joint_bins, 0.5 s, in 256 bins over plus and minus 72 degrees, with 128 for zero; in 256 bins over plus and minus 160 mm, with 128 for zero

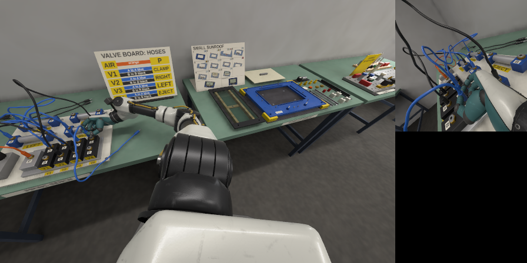R joints 11 57 80 119 -42 10, 539 -422 84, 34 88 -34, 93 -36 1, 1, tips 19 35 105, 19 58 107, 6 45 63, -10 43 55, -22 42 50. Torso joints 340. Base. Head -85 49. Camera 17 -82 577, 3 -65 -76, -100 -9 4

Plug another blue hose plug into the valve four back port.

128 127 127 128 127 127 1 128 128 128 128 128 128 128 128 128 128 128 128 128 128 128 128 128 128 128 128 128
